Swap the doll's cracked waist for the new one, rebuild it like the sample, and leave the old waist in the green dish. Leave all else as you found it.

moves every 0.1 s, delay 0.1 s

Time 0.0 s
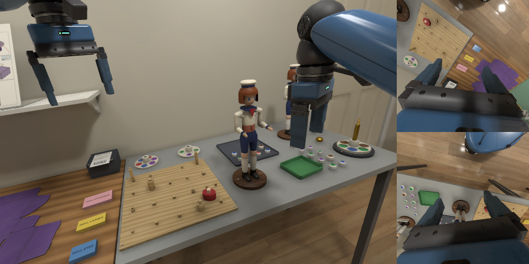C521 R557550349500600500425500434094e573516274 L438513346500600500425500434094e465475274

hold
B502497499
B507489496
B513478492
B519468488
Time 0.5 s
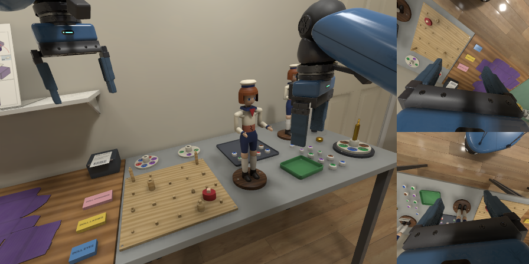C521 R560549352500600501424501435094e575516279 L440512351500600501424501435094e467475280

B523460485
B527454483
B529450482
B530449481
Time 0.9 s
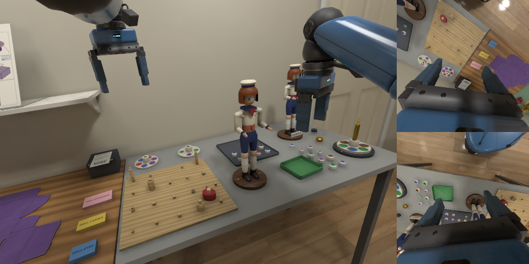C521 R573550372500600500421500439094e582516293 L453513376500600500421500438094e475475298

B529451482
B526455483
B523461485
B519468487
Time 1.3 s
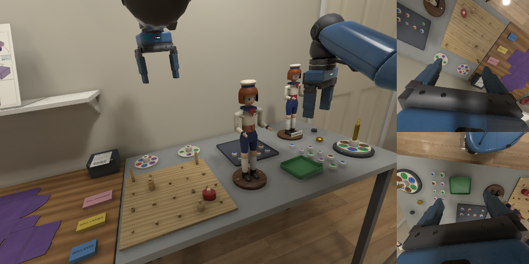C521 R589550394500600500418500443094e595516315 L470513404500600500418500443094e487475326

B514477491
B507487495
hold
hold
